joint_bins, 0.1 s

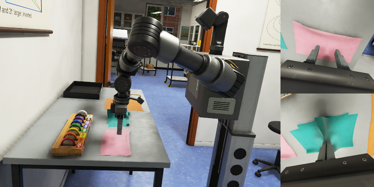R joints 112 10 -121 104 -58 15 0, 497 -94 60, 0 1 -100, 5 -100 -1, 2. L joints 115 23 -126 116 -58 11 2, 476 193 61, 0 0 -100, -7 100 0, 48. Torso joints 688. Base. Camera 406 1113 464, -1 -97 -25, -100 -1 9

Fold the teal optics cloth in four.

126 128 128 128 128 126 128 5 128 128 128 128 128 128 128 112 128 128 128 128
